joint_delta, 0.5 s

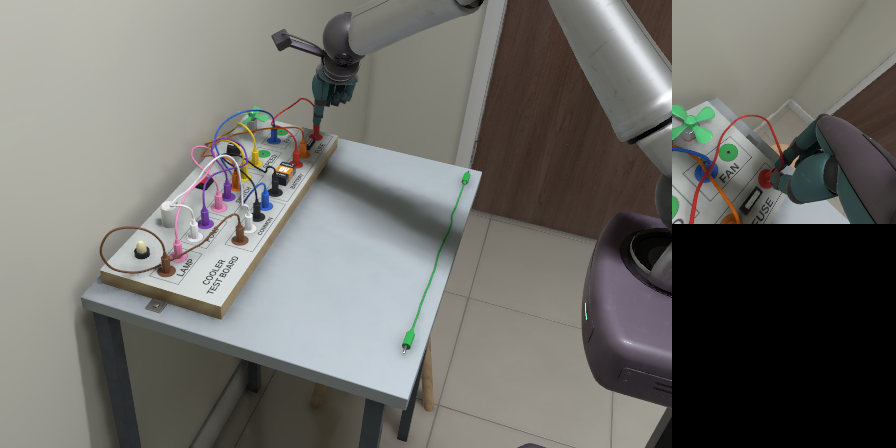R joints 21 52 -1 74 -46 33 91, 652 -309 892, 14 3 -99, 27 -96 0, 0, tips 15 37 125, 16 55 126, 7 44 74, -10 40 66, -22 39 60. Torso joints 670. Base. Camera 288 787 1534, 22 -76 -61, -94 -32 7

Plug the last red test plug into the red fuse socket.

R498508496499499493506500t501514495i503483494m500500496r500500497l501501497 B500500500
